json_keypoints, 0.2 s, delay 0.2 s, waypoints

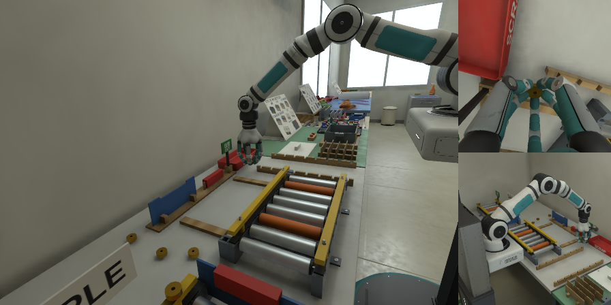R 712 21 62, 1 0 -100, -80 60 0, 22, tips 0 -18 147, 18 -5 147, 11 17 147, -11 16 147, -17 -6 147. Base. Camera 294 873 421, 50 -81 -31, -86 -50 -8
{"arm": {"points": [711.3, 20.6, 182.2, 729.0, 8.4, 62.3, 695.2, 33.6, 62.1], "thumb": [0.0, -18.1, 147.1], "index": [17.5, -5.1, 146.6], "middle": [11.2, 16.6, 146.7], "ring": [-11.2, 15.5, 147.4], "little": [-17.3, -6.0, 146.7]}, "base": [0.0, 0.0, 0.000]}

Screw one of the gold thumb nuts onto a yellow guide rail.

{"arm": {"points": [626.0, 46.6, 217.7, 638.5, 40.9, 97.7, 613.9, 52.8, 97.7], "thumb": [0.0, -6.9, 141.8], "index": [2.5, -1.1, 137.6], "middle": [2.3, 2.6, 137.6], "ring": [-0.2, 0.5, 137.4], "little": [-2.3, 1.1, 137.7]}, "base": [0.2, 0.1, 0.000]}
